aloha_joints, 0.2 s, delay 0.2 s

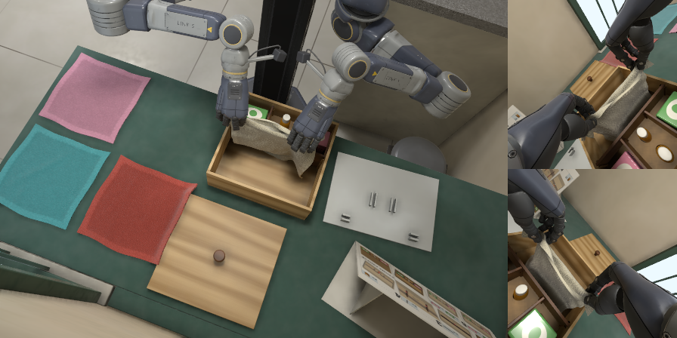R joints 22 103 -77 112 72 -86 74, 418 11 194, 0 0 -100, 95 30 0, 0, tips 16 39 125, 22 52 126, 7 52 126, -13 47 121, -27 49 110. L joints 62 86 -62 127 77 -89 44, 399 176 193, 0 0 -100, -96 29 0, 4, tips 17 -57 121, 22 -75 125, 4 -75 125, -13 -71 122, -28 -73 110. Torso joints 500. Base. Camera 891 154 1130, -36 -6 -93, -33 94 7
[1.090, 1.507, -1.078, 2.217, 1.350, -1.552, 0.771, 0.04, 0.017, -0.057, 0.121, 0.022, -0.075, 0.125, 0.004, -0.075, 0.125, -0.013, -0.071, 0.122, -0.028, -0.073, 0.110, 0.378, 1.805, -1.352, 1.954, 1.248, -1.502, 1.299, 0.00, 0.016, 0.039, 0.125, 0.022, 0.052, 0.126, 0.007, 0.052, 0.126, -0.013, 0.047, 0.121, -0.027, 0.049, 0.110, 0.500, 0.000, 0.000, 0.000]

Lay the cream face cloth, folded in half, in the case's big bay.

[1.061, 1.433, -1.165, 2.145, 1.233, -1.503, 0.704, 0.00, 0.019, -0.080, 0.106, 0.021, -0.054, 0.120, 0.005, -0.068, 0.123, -0.013, -0.071, 0.122, -0.028, -0.073, 0.110, 0.375, 1.753, -1.427, 1.881, 1.178, -1.424, 1.242, 0.00, 0.020, 0.079, 0.104, 0.019, 0.028, 0.115, 0.005, 0.040, 0.120, -0.013, 0.047, 0.121, -0.028, 0.049, 0.109, 0.500, 0.000, 0.000, 0.000]
